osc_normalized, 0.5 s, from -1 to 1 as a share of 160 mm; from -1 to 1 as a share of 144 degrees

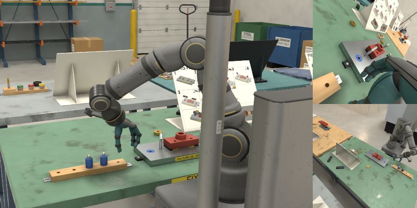R 346 204 89, -1 -3 -100, 33 -94 3, 49, tips 13 8 104, 20 70 105, 6 69 105. Base. Camera -766 652 578, 86 -43 -28, -44 -90 2

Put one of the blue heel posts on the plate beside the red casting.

[0.159, 0.275, -0.242, 0.005, 0.000, 0.117, -0.21, 0.000, 0.000, 0.000, 0.000, 0.000, 0.000, 0.000, 0.000, 0.000, 0.000, 0.000, 0.000]
